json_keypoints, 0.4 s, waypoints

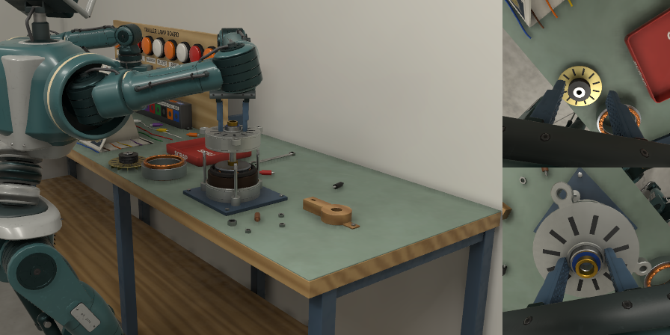R 422 -192 1038, 0 0 -100, -82 57 0, 49. L 380 275 1018, 2 0 -100, 71 -71 1, 56. Base. Camera -466 -1493 1412, 56 77 -29, 81 -59 0
{"right": {"points": [422.2, -192.5, 1157.6, 450.2, -212.1, 1037.6, 393.7, -172.9, 1037.7]}, "left": {"points": [378.1, 274.6, 1137.9, 406.8, 247.7, 1018.3, 353.2, 301.3, 1017.4]}, "base": [0.0, 0.0, 0.000]}

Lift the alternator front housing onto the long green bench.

{"right": {"points": [420.5, -228.3, 1217.6, 444.7, -245.2, 1097.7, 396.3, -211.8, 1097.6]}, "left": {"points": [379.2, 274.4, 1138.4, 406.3, 248.2, 1018.3, 352.7, 301.6, 1018.4]}, "base": [-0.1, 0.1, 0.000]}
